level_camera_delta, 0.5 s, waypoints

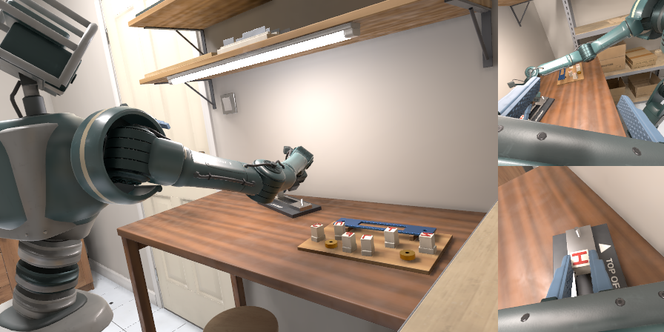R 64 312 1235, -34 61 71, 90 1 43, 23. L -323 54 1158, 72 20 -67, -67 43 -60, 110. Base. Camera 1266, -2 17 99, 99 15 0

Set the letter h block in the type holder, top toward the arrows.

R500505500500500500515 L500500500 B500500500
